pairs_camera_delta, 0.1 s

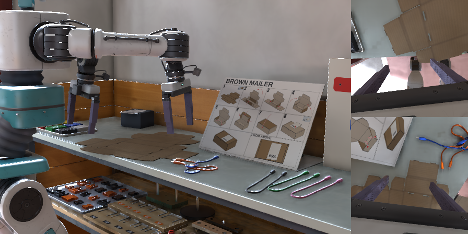R 18 33 1628, 10 98 19, -52 22 -83, 128. L -363 33 1708, -15 97 21, 72 25 -65, 128. Base. Camera 393, 0 -99 -16

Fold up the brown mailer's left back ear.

R: position x=+2 y=+6 z=+3 rotation rx=+0.1 ry=-0.1 rz=+0.1 grip=-40 | L: position x=+0 y=+5 z=+1 grip=-40
